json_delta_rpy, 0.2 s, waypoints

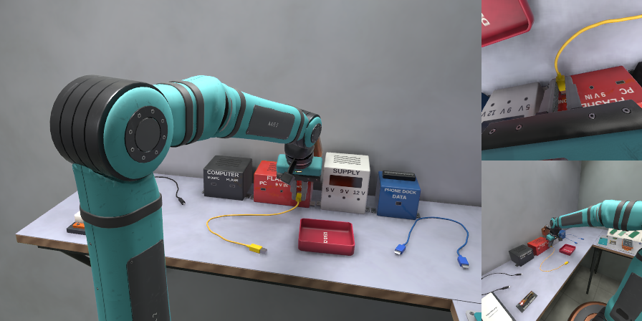R 644 -46 54, 33 8 -94, -24 97 -1, 14. Camera -344 -370 543, 83 42 -36, 45 -89 0

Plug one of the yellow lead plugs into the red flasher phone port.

{"arm": {"position": {"x": 17.9, "y": 4.6, "z": 0.0}, "rotation": {"roll": -0.1, "pitch": 0.1, "yaw": 0.0}, "grip": 0.00}}
